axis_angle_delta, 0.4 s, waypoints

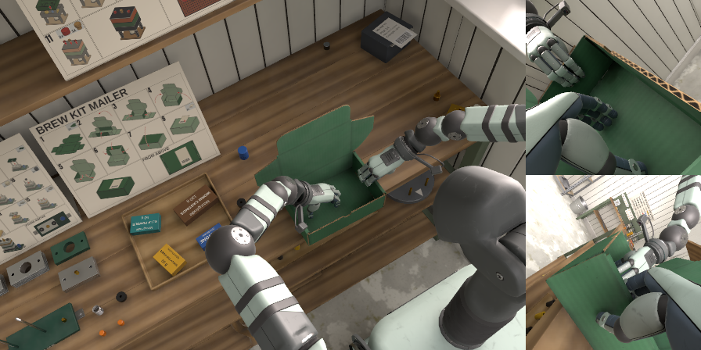R 488 -180 897, 22 29 -93, -1 96 29, 4, tips 13 32 103, 18 49 104, 4 50 103, -10 51 101. L 499 -36 865, 1 -1 -100, 6 100 -1, 61, tips 13 -3 105, 18 -77 105, 4 -75 105, -10 -79 103. Base. Camera 3 256 2030, 50 -15 -85, -48 -87 -13

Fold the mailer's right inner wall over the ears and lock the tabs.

right position: 0.0 0.0 -0.5; rotation: -0.68 0.74 -0.01 2.4; gripper: 0.0; thumb: -0.1 1.7 -0.7; index: -0.1 -0.9 -0.3; middle: 0.0 -0.4 -0.1; ring: 0.0 -0.3 -0.1
left position: -0.2 0.3 -1.2; rotation: 0.85 0.51 0.10 0.8; gripper: 6.4; thumb: 0.0 0.1 0.0; index: 0.0 -0.1 0.0; middle: 0.0 -0.2 0.0; ring: 0.0 0.1 0.0
base: 0.0 0.0 0.0
